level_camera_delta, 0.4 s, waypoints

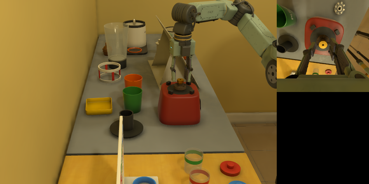R 163 525 1191, 0 100 0, 98 0 20, 42. Base. Camera 700, 0 45 90, 100 0 0

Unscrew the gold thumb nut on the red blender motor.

R500508500500500501500 B499500500
